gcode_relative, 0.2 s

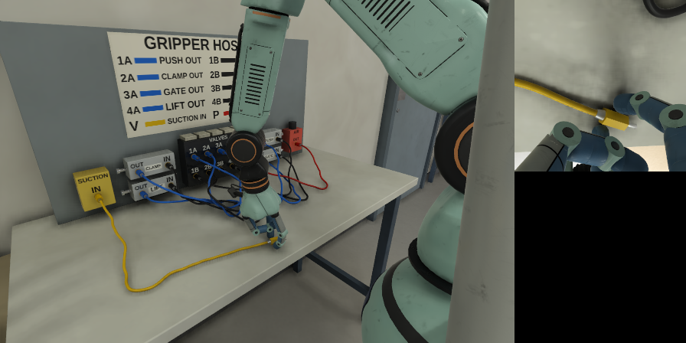R 325 44 14, -7 -18 -98, -35 -92 20, 33, tips 0 28 102, 20 11 146, -19 11 147. Base. Camera -83 405 413, 72 -58 -37, -63 -78 -1

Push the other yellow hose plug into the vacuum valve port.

G91 G1 X0.0 Y0.0 Z0.0 A0.0 B0.0 C0.0 S21.8
M100 (index) -9.6 -5.0 -2.9
M100 (middle) 10.7 -6.3 -3.5
